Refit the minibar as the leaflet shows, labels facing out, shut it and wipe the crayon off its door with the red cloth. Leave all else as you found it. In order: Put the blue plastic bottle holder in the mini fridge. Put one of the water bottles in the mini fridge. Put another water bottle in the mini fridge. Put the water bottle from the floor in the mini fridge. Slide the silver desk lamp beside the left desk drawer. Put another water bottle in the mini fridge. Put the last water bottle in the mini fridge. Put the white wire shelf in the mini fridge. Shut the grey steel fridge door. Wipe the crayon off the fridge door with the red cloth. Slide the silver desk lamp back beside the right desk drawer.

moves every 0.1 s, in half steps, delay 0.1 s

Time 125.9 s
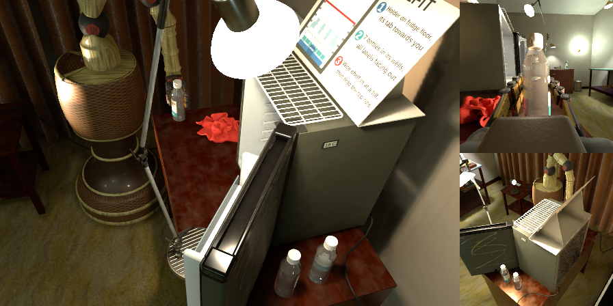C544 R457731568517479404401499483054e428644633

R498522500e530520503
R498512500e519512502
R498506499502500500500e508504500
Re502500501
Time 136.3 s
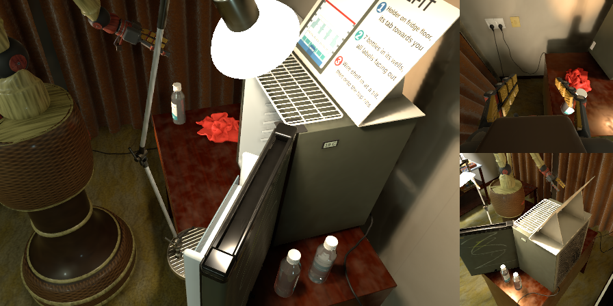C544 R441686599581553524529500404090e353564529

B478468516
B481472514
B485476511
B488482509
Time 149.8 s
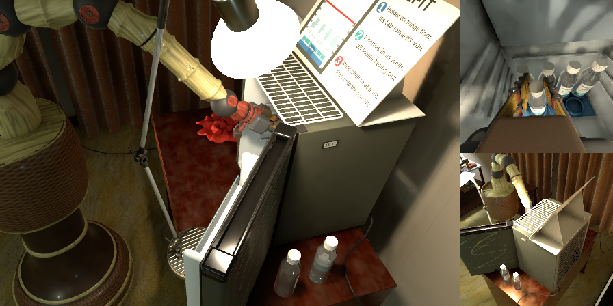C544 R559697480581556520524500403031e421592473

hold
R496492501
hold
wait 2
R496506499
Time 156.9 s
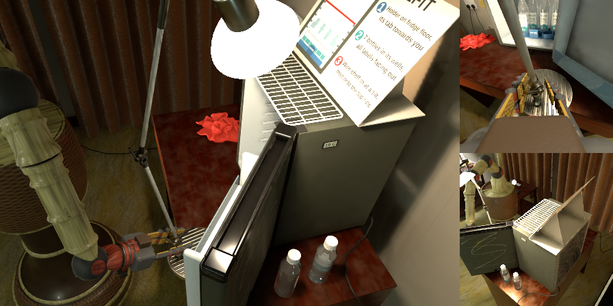C544 R473734398571547553560501420036e391612406

hold
hold
hold
hold
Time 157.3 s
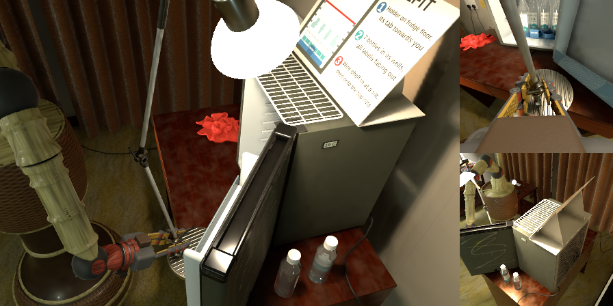C544 R473734398570547553560501420027e391612406

R501496498
R509496510500510500500
R516494525500518500500
R522494540500526500500
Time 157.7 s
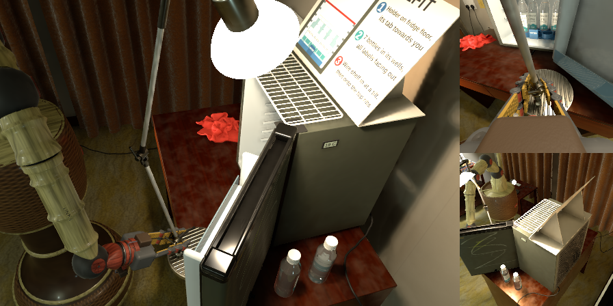C544 R474734399572547551557500418027e391612407

R522494550500528500500
R521494553500530500500
R518494551502528501500
R512494551502526501500
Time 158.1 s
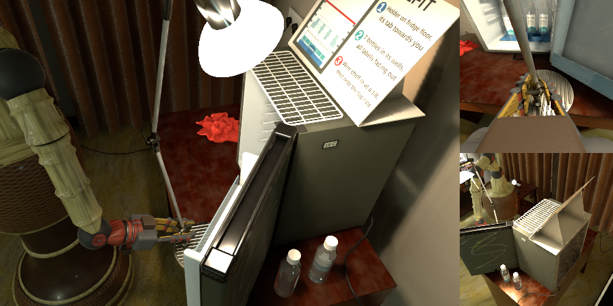C544 R479734409583547531536498407026e393605419

R507494550505524503500
R504496551505524503500
R502496551507524503500
R500496551506524501500
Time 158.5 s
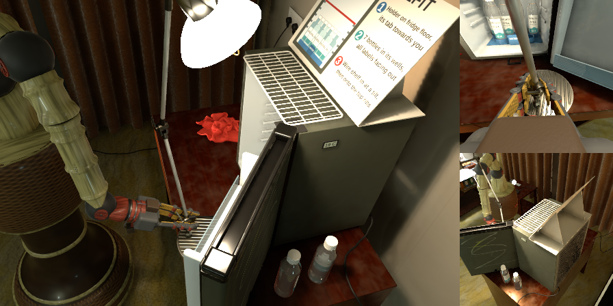C544 R481734417587547512515497401026e394601431

R498496554506524501500
R496496554506524501500
R497496556506524501500
R495496559506524501500
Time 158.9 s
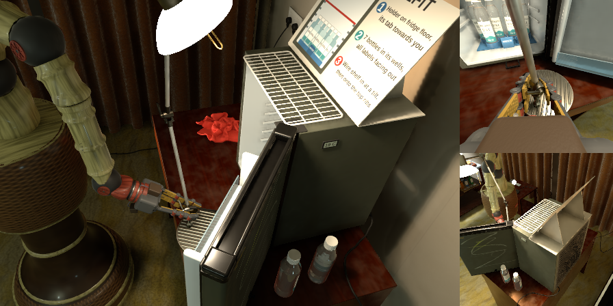C544 R481734425588547496497497400026e396600441

R494496561506524501500
R491496566508522500500
R489496568508522498500
R486496573508524498500
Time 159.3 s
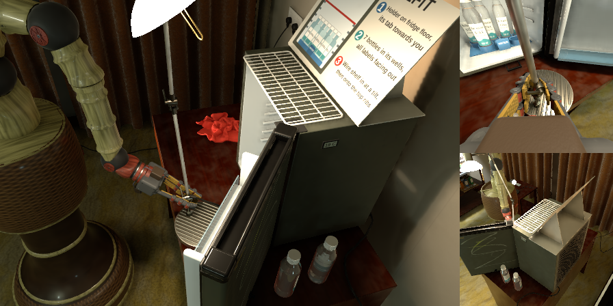C544 R480734437586547479477497403026e400598457

R485496577508524498500
R487496583508524498500
R485496586507522496500
R484496588505520497500
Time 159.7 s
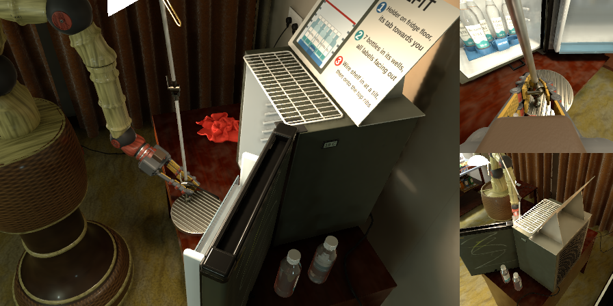C544 R477734454578547460456497410026e403598482

R484496588505518497500
R484496588505516497500
R484496588505512497500
R481496587505510497500
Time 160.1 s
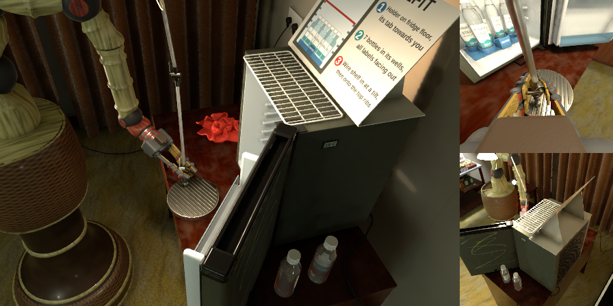C544 R474734468572547450444497417026e403598496

R483496586505510497500
R484496588505508495500
R484496590505508495500
R482496590505506495500
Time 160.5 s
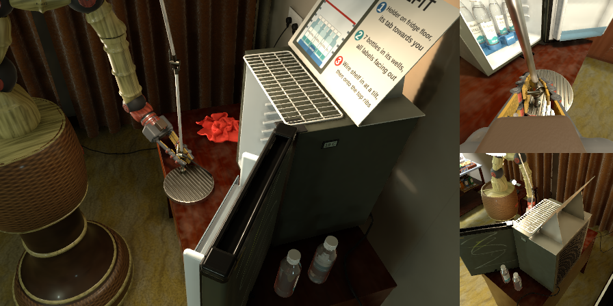C544 R470734487567547443437497423026e400599515

R482496588505504495500
R482496588505502495500
R480496589505502495500
R480494589505502495500
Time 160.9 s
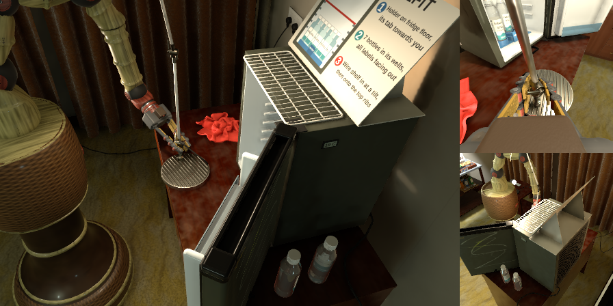C544 R466734504565547440433497425026e396600528

R480494589
R480494589
R478494589
R477494587
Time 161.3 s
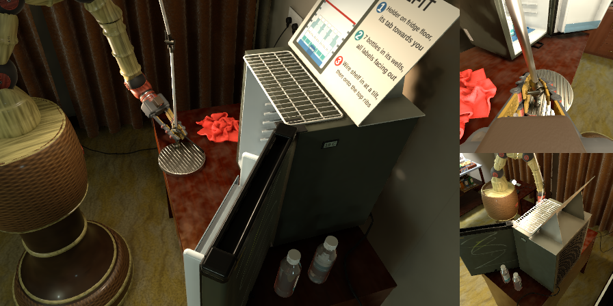C544 R461734521564547440433497426026e391602538

R475494588505496495500
R475494588505494495500
R475494588505494495500
R475494588505494497500
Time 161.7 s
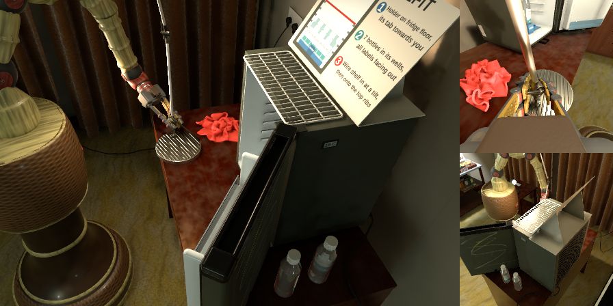C544 R456734538566547441435497424026e385603547

R475494588505494497500
R475494588505492497500
R475494586505490497500
R475494586505488497500
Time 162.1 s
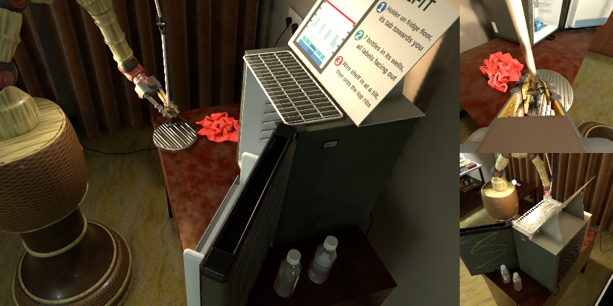C544 R451734554569547444438497421026e379606555

R475494586505490497500
R476494575505492497500
R483494559505494497500
R490494535
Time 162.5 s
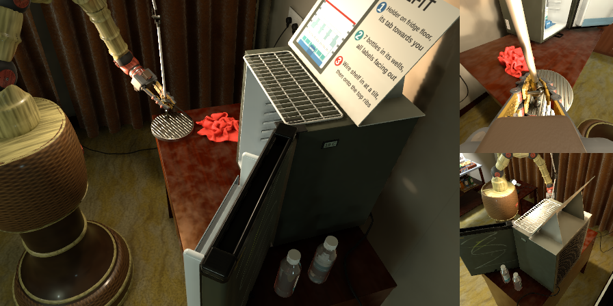C544 R446734567571547448442497418026e375607559

Re480522476
Re485520473
Re486518475
Re487514478
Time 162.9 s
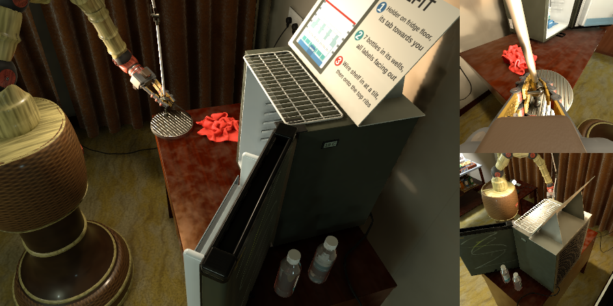C544 R446734570572547449443497418026e373608560

Re487514478
Re487514478
R499494506505500497538e487514478
Re487514478
Re490512484
Re493508489
Re493508489
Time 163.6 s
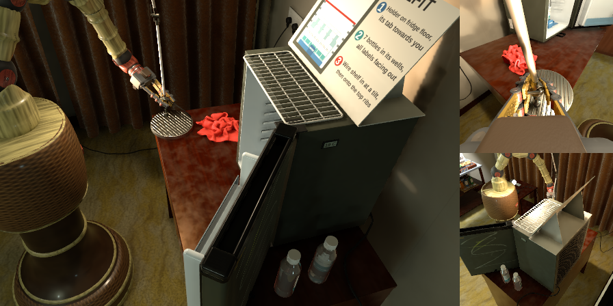C544 R446734570572547449443498418030e372609558

Re495508489
Re498510490
Re498510490
Re496510491
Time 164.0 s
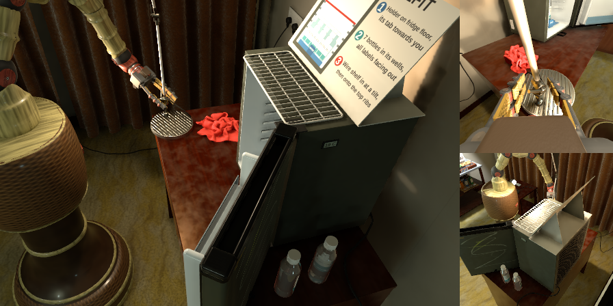C544 R446733571573547450443499418058e372609558

Re496512491
R496496499
R479492509
R460488524500498500491
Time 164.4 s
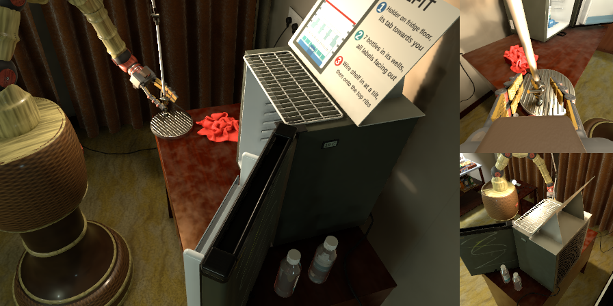C544 R444733571573547450443500418065e371609559

R437478539500496500500
R422468543500492500500
R423448530502482501500
R432430508502470501500
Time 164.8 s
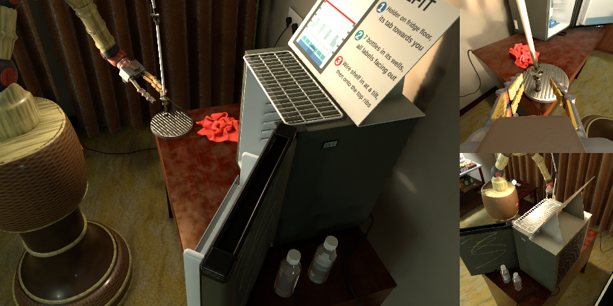C544 R430727580576547455449500414058e360603560

R446416488500464502500
R457414475500462502500
R476412467500462502500
R490412455500462502500
